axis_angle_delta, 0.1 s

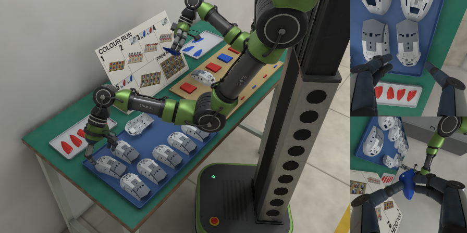R 370 -178 228, 23 92 -31, -35 37 86, 18, tips 0 -18 129, 12 17 130, -12 17 131. L 600 231 64, -3 2 -100, 54 84 0, 67, tips 0 42 145, 12 -41 147, -12 -41 146. Base. Camera 292 1016 1050, 4 -71 -70, -100 -6 0

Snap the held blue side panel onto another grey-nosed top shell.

right position: 0.0 0.0 0.0; gripper: 1.5; thumb: 0.0 0.1 -0.1; index: 0.0 -0.1 -0.1; middle: 0.0 -0.1 -0.1
left position: 0.0 0.1 -2.9; gripper: 6.7; thumb: 0.0 0.0 0.0; index: 0.0 0.0 0.0; middle: 0.0 0.0 0.0
base: 0.0 0.0 0.0
